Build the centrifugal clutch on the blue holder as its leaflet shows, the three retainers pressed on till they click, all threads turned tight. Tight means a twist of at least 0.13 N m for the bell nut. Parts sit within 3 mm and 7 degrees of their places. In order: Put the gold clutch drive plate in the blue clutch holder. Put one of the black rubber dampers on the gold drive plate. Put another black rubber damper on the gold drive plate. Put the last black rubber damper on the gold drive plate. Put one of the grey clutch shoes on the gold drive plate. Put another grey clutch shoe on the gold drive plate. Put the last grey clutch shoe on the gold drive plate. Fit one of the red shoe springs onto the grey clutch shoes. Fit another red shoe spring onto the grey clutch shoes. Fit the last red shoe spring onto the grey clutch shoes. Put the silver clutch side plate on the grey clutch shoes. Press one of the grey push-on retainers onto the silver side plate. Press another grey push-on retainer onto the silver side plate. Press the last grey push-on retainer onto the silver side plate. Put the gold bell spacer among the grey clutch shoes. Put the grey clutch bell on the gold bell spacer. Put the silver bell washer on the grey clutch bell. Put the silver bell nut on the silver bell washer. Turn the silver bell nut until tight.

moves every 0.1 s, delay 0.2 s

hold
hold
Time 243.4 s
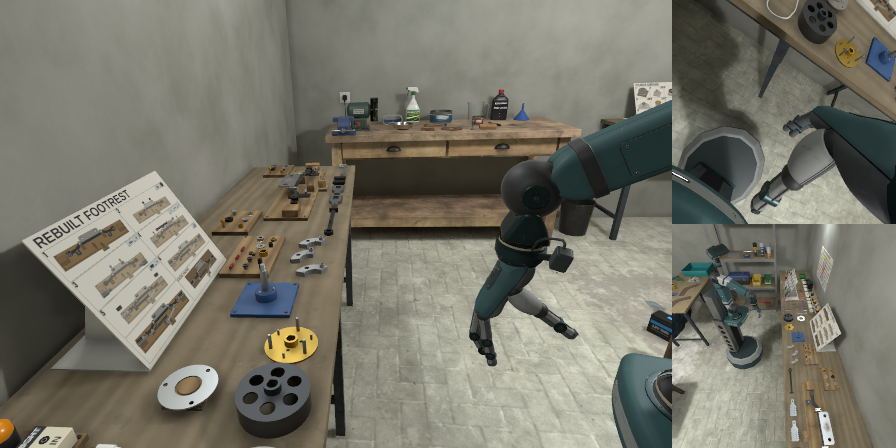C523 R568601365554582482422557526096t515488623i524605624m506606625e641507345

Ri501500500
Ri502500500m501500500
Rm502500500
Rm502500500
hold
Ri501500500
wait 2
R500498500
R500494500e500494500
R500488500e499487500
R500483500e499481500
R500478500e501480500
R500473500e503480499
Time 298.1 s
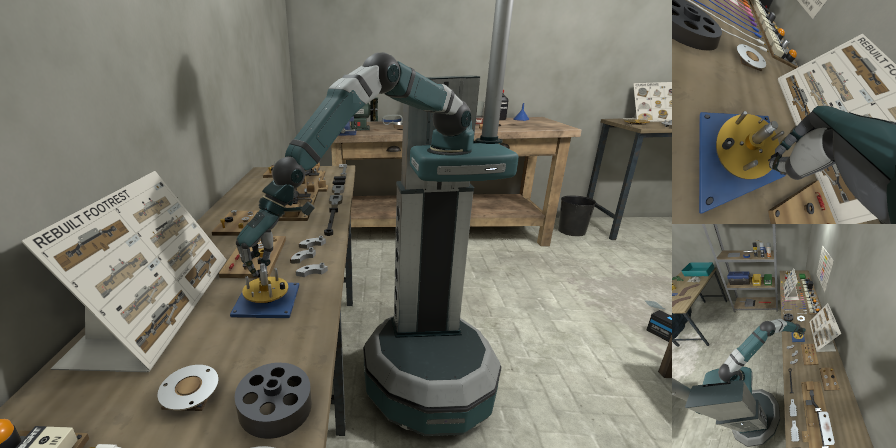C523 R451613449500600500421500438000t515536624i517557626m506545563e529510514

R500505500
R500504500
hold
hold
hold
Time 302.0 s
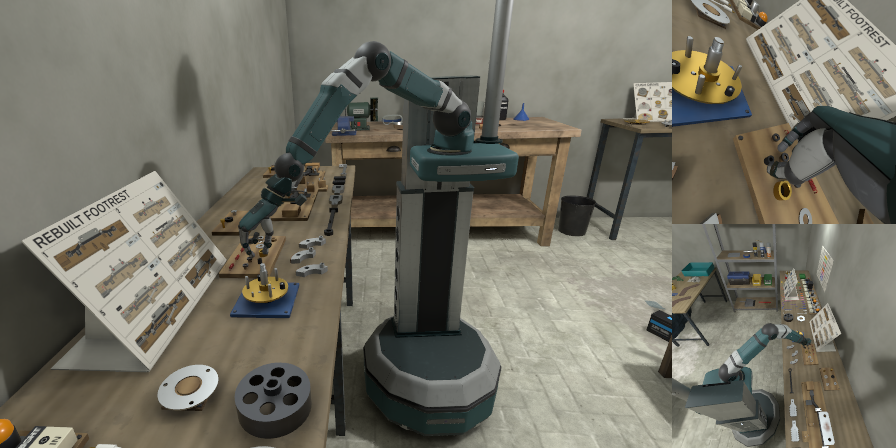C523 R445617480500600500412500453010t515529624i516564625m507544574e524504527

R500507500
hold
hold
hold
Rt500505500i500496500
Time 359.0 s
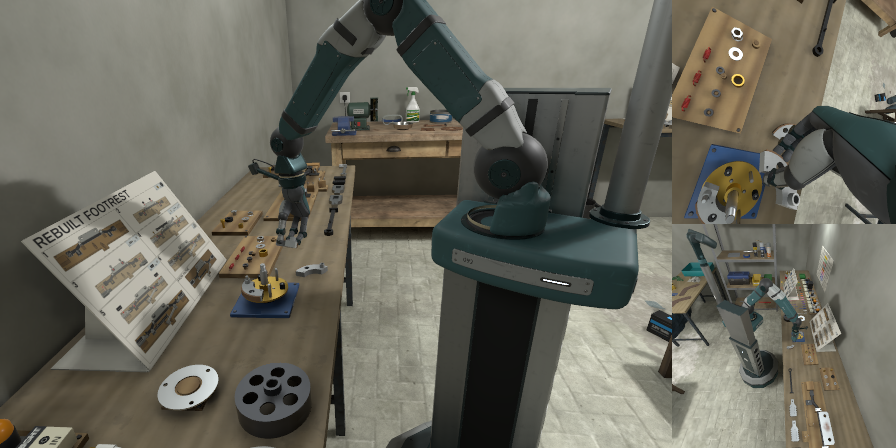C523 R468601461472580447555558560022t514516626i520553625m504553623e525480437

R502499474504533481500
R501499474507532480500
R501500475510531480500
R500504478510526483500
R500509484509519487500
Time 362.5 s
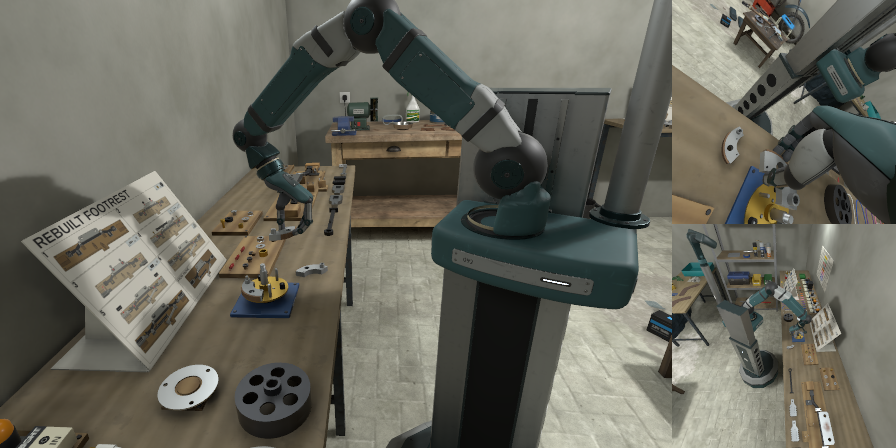C523 R473592461487599492596510473022t514516626i520553625m504553622e517486438

hold
B504500510
B512500527
R499500497 B520501545
B525501557
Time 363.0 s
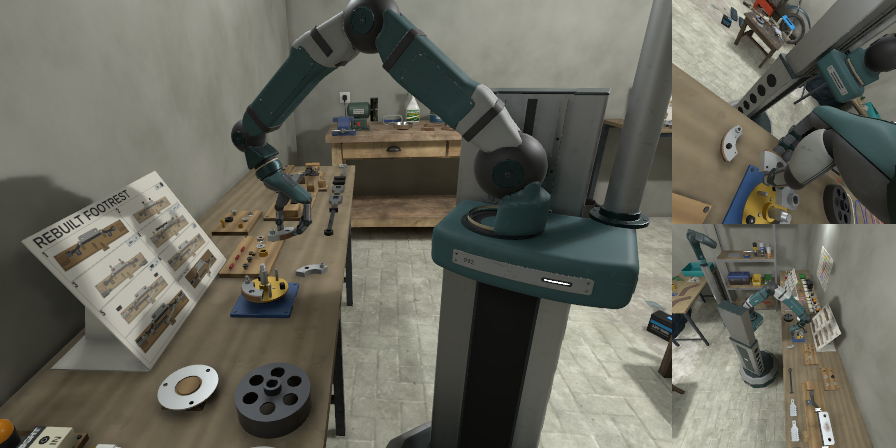C523 R471592456488599491597510476022t514516626i520553625m504553622e516487434

B526501561
B525501558
B521501550
B514501533
B505500515
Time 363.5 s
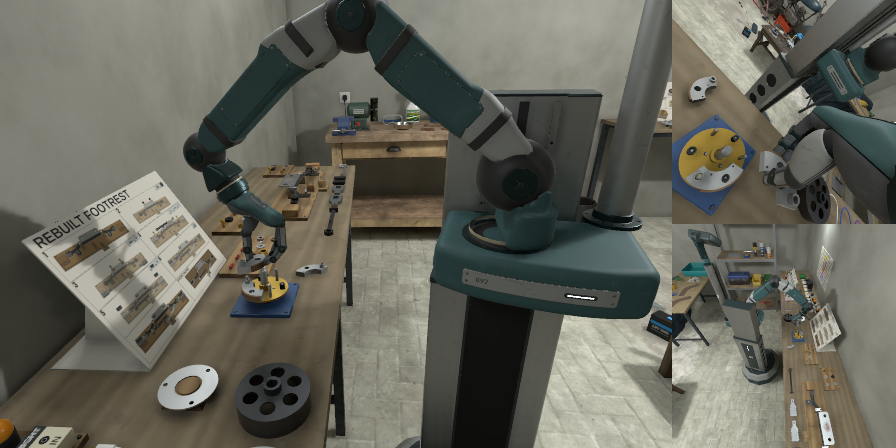C523 R460592420490599490599510497022t514516626i520553625m504553622e509487409

R501499504 B492500503
B475500501
B460500503
B451500505
B451500505
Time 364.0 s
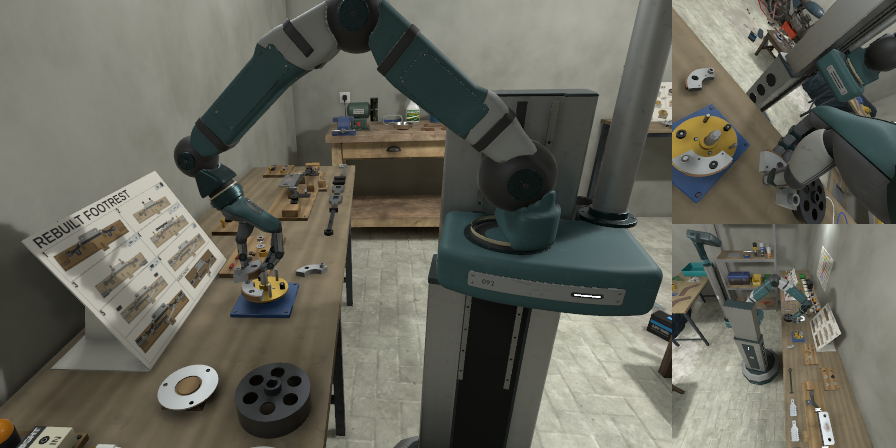C523 R462592424490599489600510500022t514516626i520553625m504553622e511487414

B457500505
B470500504
B486500502
hold
hold
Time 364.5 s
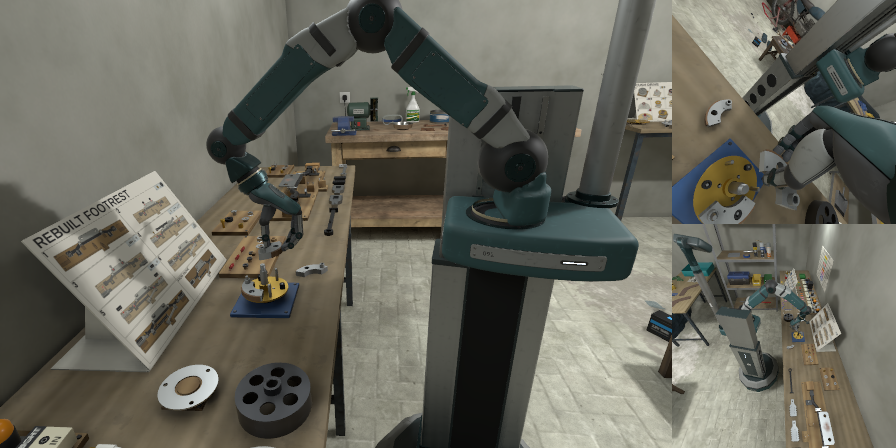C523 R468592442490599489599510501022t514516626i520553625m504553622e517487431

hold
hold
hold
hold
hold
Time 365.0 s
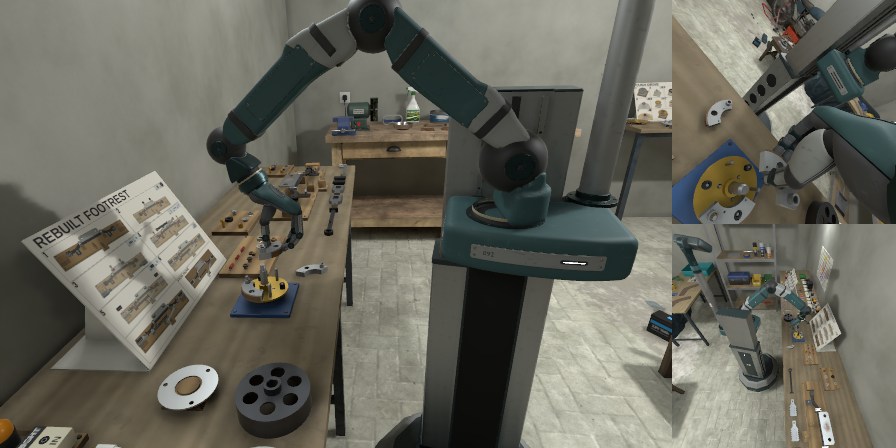C523 R468592441490599489599510501022t514516626i520553625m504553622e517487431

hold
R502511502
R504522503499499500500
R503528503
R502528502
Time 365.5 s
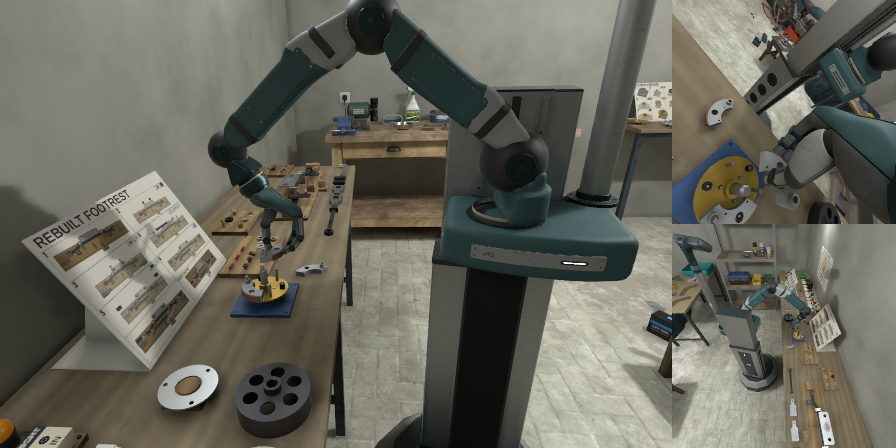C523 R469597441490599488599510502022t514516626i520553625m504553622e516488432

R501523500500500500500
R501515500
R500507500
hold
hold
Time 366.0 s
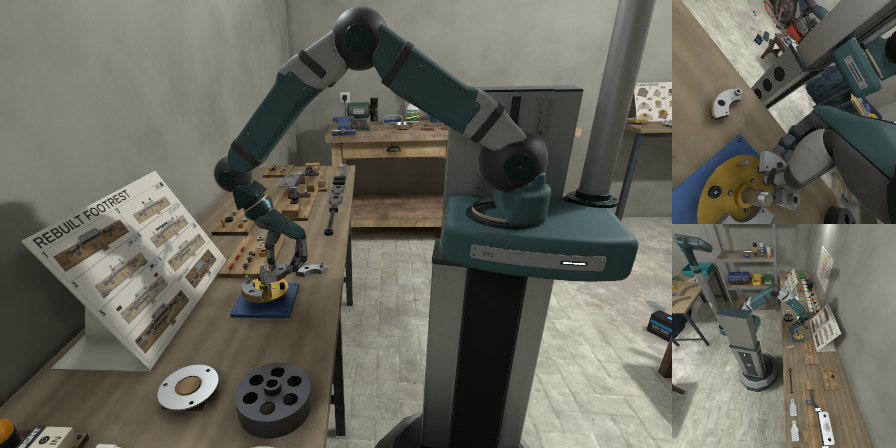C523 R469607442491599488600510502022t514516626i520553625m504553622e511493433

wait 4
R501500501
hold
R500502501500500499500
R500504500
R500505500500500500500
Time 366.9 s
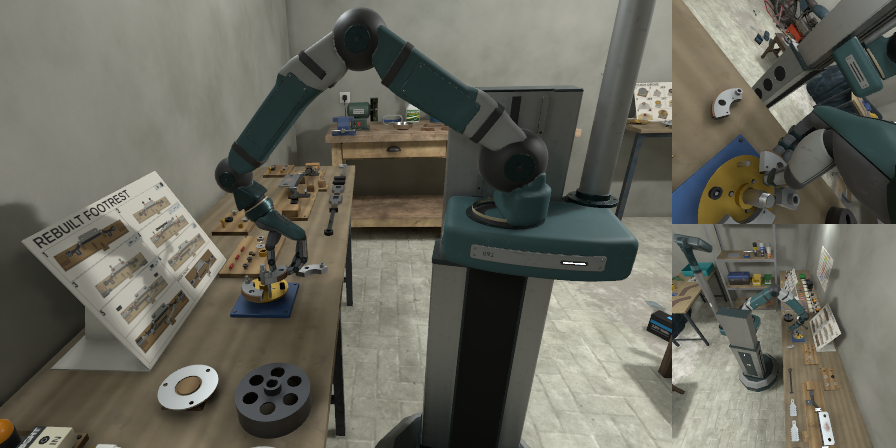C523 R469608442491599488600509502022t514516626i520553625m504553622e511494433

R500505500
R501505500
R500506500
R500506500
R500505500
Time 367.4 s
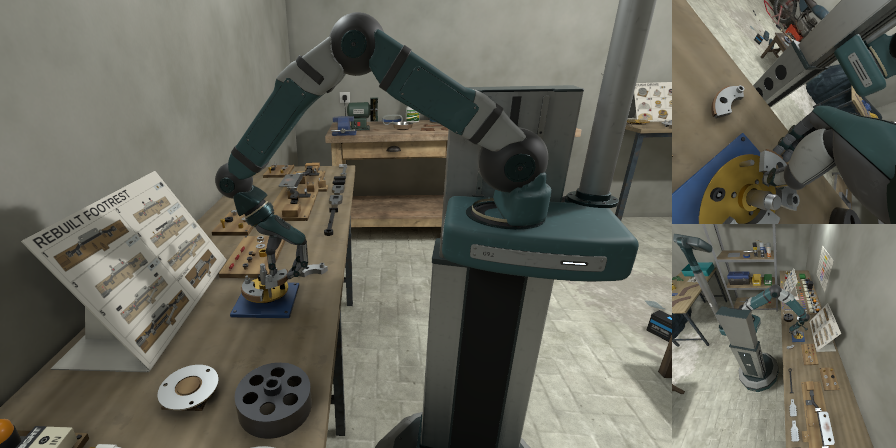C523 R469611442491599488600509502022t514516626i520553625m504552622e510496433

R500505501
R500507500
R500499500
hold
Rm501497500
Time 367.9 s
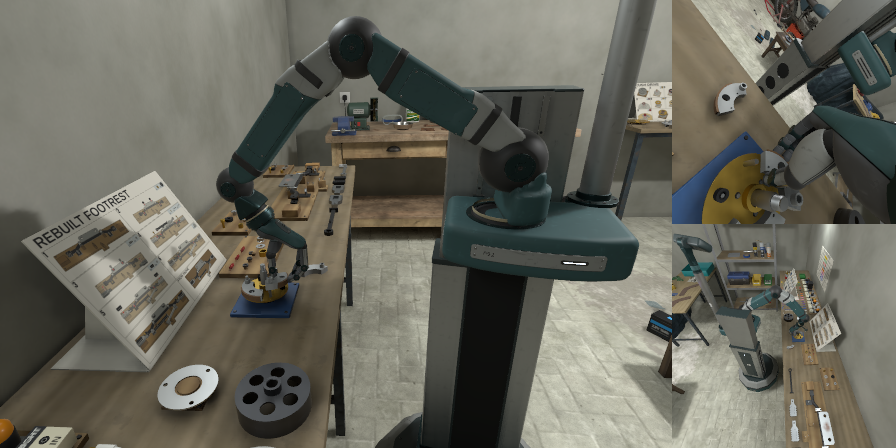C523 R469612442491599487600510502022t513515626i520553625m504552622e510496433

Ri500496499m501495500
R500499500m501494500
Rt499516498
R501500500m500490495
R500503500
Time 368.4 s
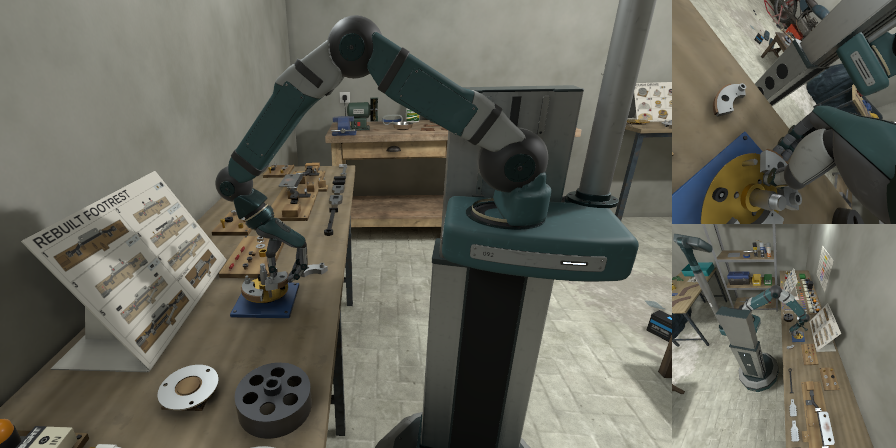C523 R469612442491599487600509502022t514516626i520554625m505553625e510496433

R500505500
R500506500
R500499500t502516498
Ri500497499
hold
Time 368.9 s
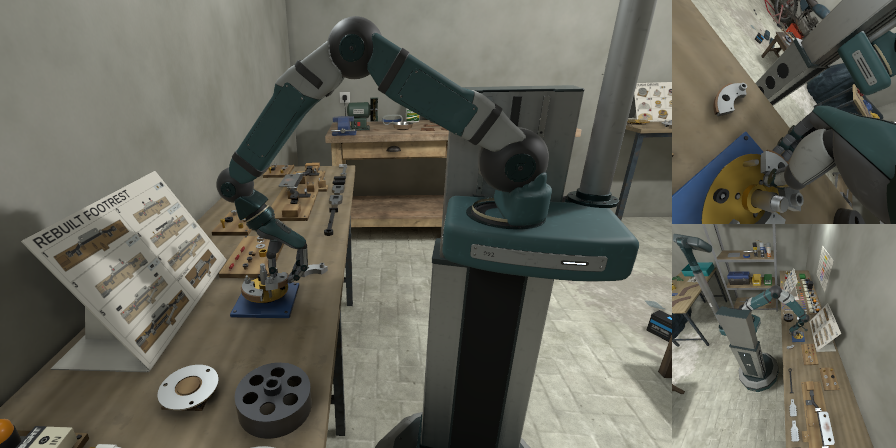C523 R469612442491599487600510502022t513515626i520553625m504552624e510496433

Rt501516498
Rt500516498
Ri500497499
R500498500
R500492500
R500488500
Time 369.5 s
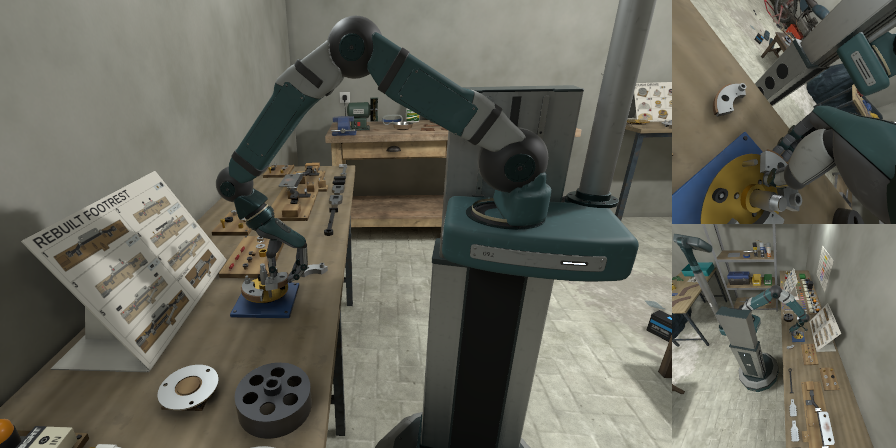C523 R469612442491599487600509502022t513515626i520553625m504552624e510496433

R500489500
R500492500
hold
hold
hold
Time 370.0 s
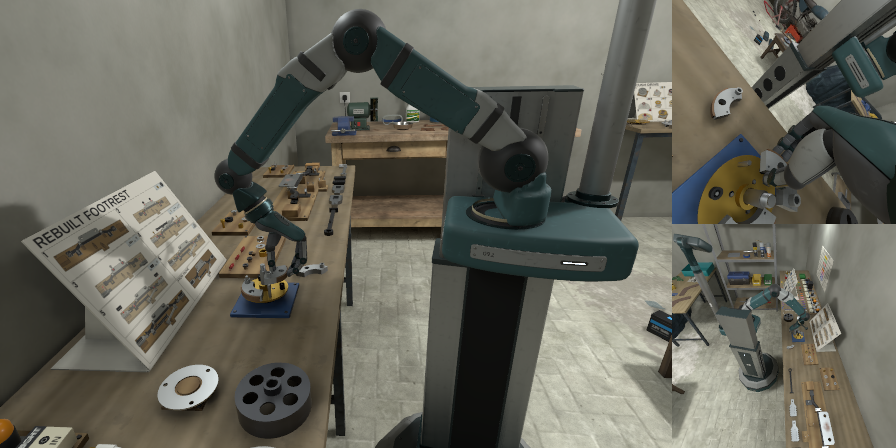C523 R469607442491599488600509502022t514515626i520553625m504552624e511494433

hold
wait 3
R501487505500501500500
R501474510500503499500
R502465519500505499500
R502464525500507499500
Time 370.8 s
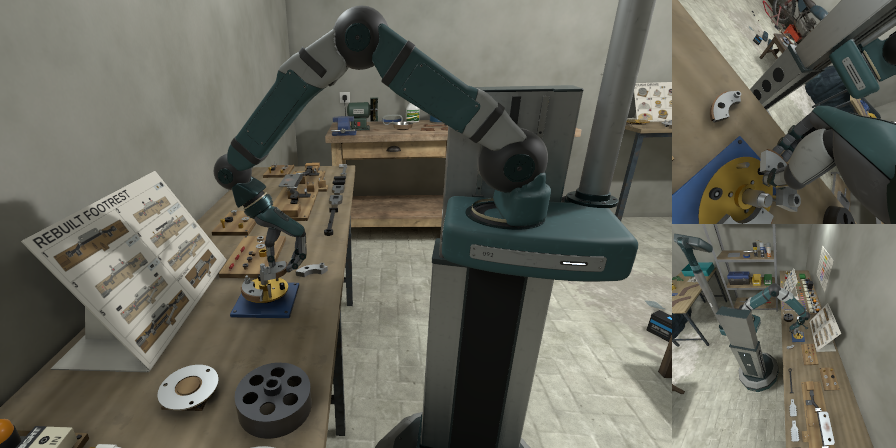C523 R470602444491599488600509500022t514515626i520553625m504552624e513491434

R502477529500508498500
R502492529500508497500
R501499523500507498500
R501500515500505499500
R501500507
